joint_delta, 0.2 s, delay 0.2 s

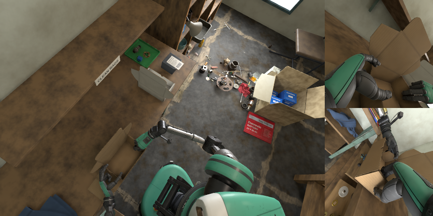R joints 11 31 -12 109 68 -67 -76, 464 -137 845, 41 13 -90, 3 99 16, 15, tips 14 35 122, 24 66 126, 6 65 125, -10 42 57, -22 41 52. L joints 1 15 -7 94 104 -39 -8, 491 68 876, 10 -99 -10, -99 -9 -8, 79, tips 20 -1 125, 24 -94 125, 11 -96 125, -10 -41 64, -22 -39 58. Torso joints 277. Base. Camera 352 21 1965, 10 -38 -92, -83 -54 13

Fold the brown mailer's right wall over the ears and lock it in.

R482486543466598507441486t505526489i497480493m499481492r500501499l500501499 L501498498489500498501501t495502500i500500500m496502501r500500499l501500499 B500500500
